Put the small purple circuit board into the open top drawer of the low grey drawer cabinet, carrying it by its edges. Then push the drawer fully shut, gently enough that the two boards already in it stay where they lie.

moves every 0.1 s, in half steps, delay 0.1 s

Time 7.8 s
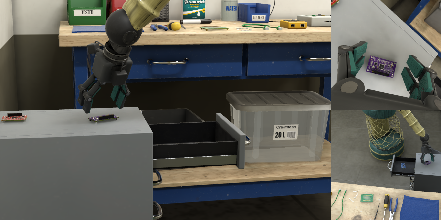C513 R459575598470586541580500559086e562443553

R501514502
hold
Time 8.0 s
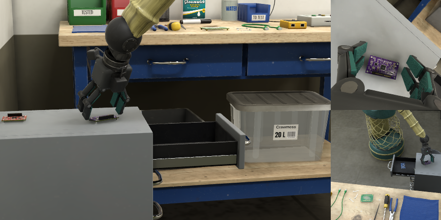C513 R459577598469586542580500559086e561444553

hold
hold
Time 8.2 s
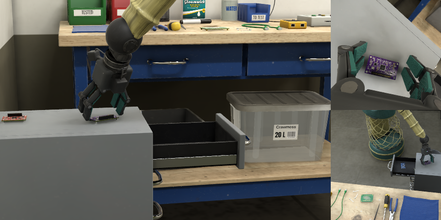C513 R460577598469586542580500559086e561444553

R500500500500500500478
hold
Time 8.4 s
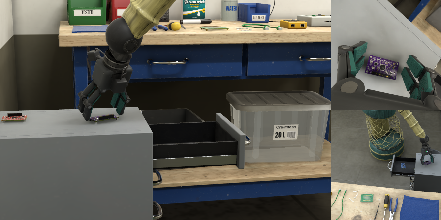C513 R460577598469586542580500559082e561444553

hold
hold
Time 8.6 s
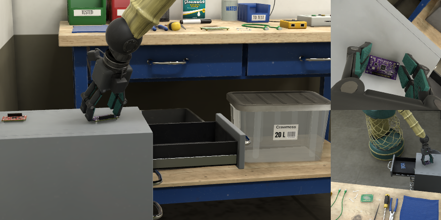C513 R459577598469586542580500559069e561444553

R500498500
R500486500500500500492
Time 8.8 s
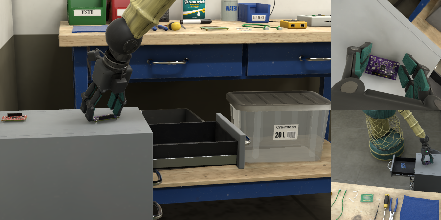C513 R459577598469586542580500559069e561444553

R504472501
R523458508500502500500e525464509
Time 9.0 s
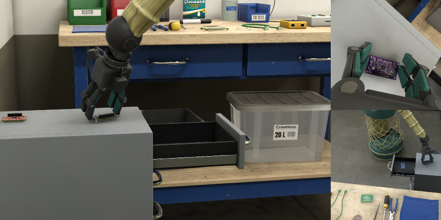C513 R460574598469586542580500559069e562442553

R546454516e537450513
R570470526500504500500e540448510
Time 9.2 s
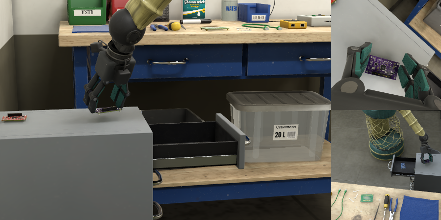C513 R465569600469585542581500559069e566437554

R587490530500506500500e535454505
R593500534500506500500
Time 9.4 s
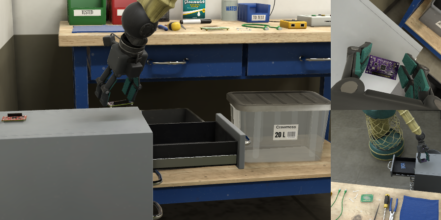C513 R474568604470585543582500557069e570431554

R595498534499506498500
R595500534499508498500
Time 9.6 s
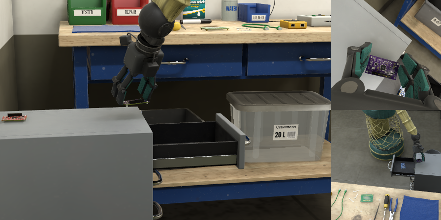C513 R484568608471585543583500556069e573427554

R593504534
R585520530500506500500e500484485
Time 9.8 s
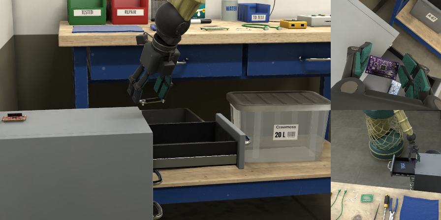C513 R494568612472585544584500554069e574423553

R576538527500506500500e483504484
R549562518e475532501
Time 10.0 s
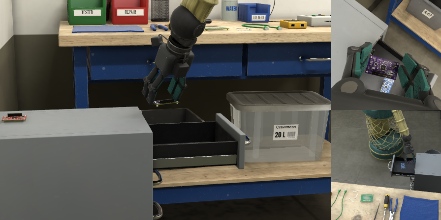C513 R503572615472585544586501552069e573423551

R519574507501502498500e488550530
R504564501e498546538
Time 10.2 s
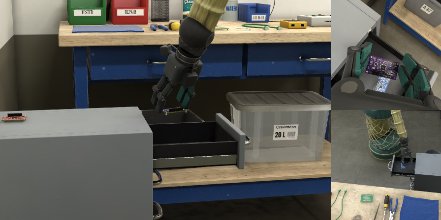C513 R505581616474586544586500551069e571429554

R500538500e504530528
R499514498e504512513
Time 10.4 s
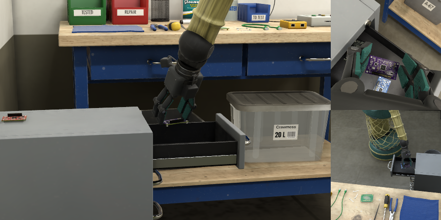C513 R505585616474586545586500551069e571432557

R499502498e502504506
hold
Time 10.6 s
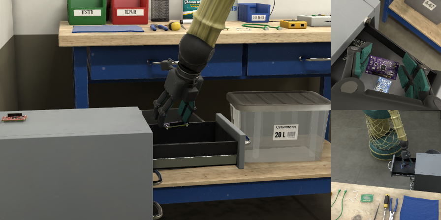C513 R505586616474585545586500551069e571433558

hold
hold
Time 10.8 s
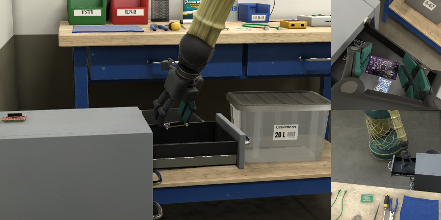C513 R505586616474585545586500551069e572433558

hold
hold
